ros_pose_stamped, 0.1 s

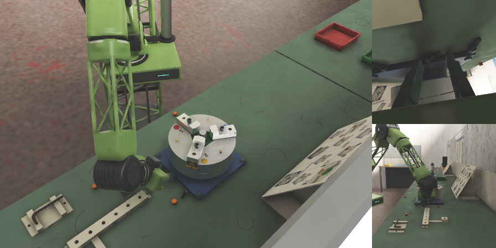R 805 54 13, -43 54 -72, -79 -62 0, 40. Base. Camera 1393 -28 838, -68 16 -72, 20 98 2
pose: {position: {x: 0.8054, y: 0.0536, z: 0.0126}, orientation: {x: -0.834, y: 0.405, z: 0.337, w: 0.162}}
gripper: {position: 0.0400}
base: {forward: 0.0000, left: 0.0000, turn_left: 0.000}

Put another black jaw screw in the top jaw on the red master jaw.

pose: {position: {x: 0.8045, y: 0.0546, z: 0.0076}, orientation: {x: -0.835, y: 0.405, z: 0.336, w: 0.162}}
gripper: {position: 0.0310}
base: {forward: 0.0001, left: -0.0001, turn_left: 0.000}
